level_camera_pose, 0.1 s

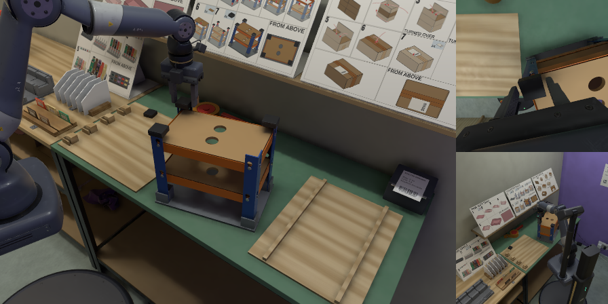R -121 548 947, 0 100 2, 94 0 -35, 54. Base. Camera 817, 1 62 79, 100 -2 0
R470637487500600502594500465054 B500500500

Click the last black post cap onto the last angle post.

R470634487
